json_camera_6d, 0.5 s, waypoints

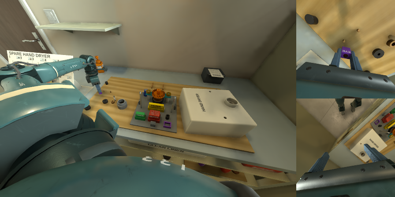R 347 -26 102, 0 73 68, -74 -46 49, 110. L -351 -64 708, -1 73 68, 48 60 -64, 27. Base. Head 42 43. Camera 484, 0 -73 -68
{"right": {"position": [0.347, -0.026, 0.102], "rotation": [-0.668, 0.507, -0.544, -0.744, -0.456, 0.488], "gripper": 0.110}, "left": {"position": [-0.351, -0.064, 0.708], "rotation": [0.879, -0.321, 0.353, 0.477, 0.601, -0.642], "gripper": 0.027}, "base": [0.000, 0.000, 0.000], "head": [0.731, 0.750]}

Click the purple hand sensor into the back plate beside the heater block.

{"right": {"position": [0.347, -0.026, 0.101], "rotation": [-0.668, 0.507, -0.544, -0.744, -0.457, 0.488], "gripper": 0.110}, "left": {"position": [-0.278, -0.074, 0.638], "rotation": [0.791, -0.414, 0.450, 0.611, 0.545, -0.574], "gripper": 0.019}, "base": [0.000, 0.000, 0.000], "head": [0.730, 0.749]}
